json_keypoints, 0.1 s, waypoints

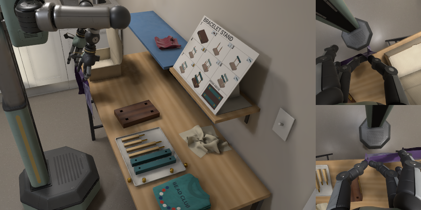R 271 -94 234, -26 -2 -96, -3 100 -1, 1, tips 0 -10 144, 23 77 145, 0 8 146, -23 77 145. L 268 133 237, -27 9 -96, 51 86 -6, 0, tips 0 7 146, 23 -78 145, 0 -11 148, -23 -80 145. Base. Camera 81 -1495 1113, 33 72 -61, 92 -39 3
{"right": {"points": [303.0, -92.0, 350.1, 271.7, -104.6, 234.5, 271.1, -83.9, 234.2], "thumb": [0.0, -10.3, 144.4], "index": [23.0, 77.4, 145.2], "middle": [0.0, 8.0, 145.8], "ring": [-23.0, 77.3, 144.9]}, "left": {"points": [299.7, 121.9, 352.2, 273.0, 141.9, 236.5, 262.9, 124.7, 237.6], "thumb": [0.0, 7.0, 146.0], "index": [23.0, -77.5, 145.0], "middle": [0.0, -10.6, 147.7], "ring": [-23.0, -79.8, 144.7]}, "base": [0.0, 0.0, 0.000]}

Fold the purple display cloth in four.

{"right": {"points": [321.0, -93.2, 339.1, 289.9, -106.1, 223.5, 289.4, -86.1, 223.1], "thumb": [0.0, 4.1, 137.5], "index": [23.0, 77.3, 145.2], "middle": [0.0, -14.6, 133.8], "ring": [-23.0, 77.4, 144.9]}, "left": {"points": [317.0, 124.0, 339.1, 290.9, 144.4, 223.3, 280.2, 126.6, 224.4], "thumb": [0.0, -6.4, 139.3], "index": [23.0, -78.1, 145.1], "middle": [0.0, 9.7, 138.7], "ring": [-23.0, -79.4, 144.9]}, "base": [0.0, -0.3, 0.000]}
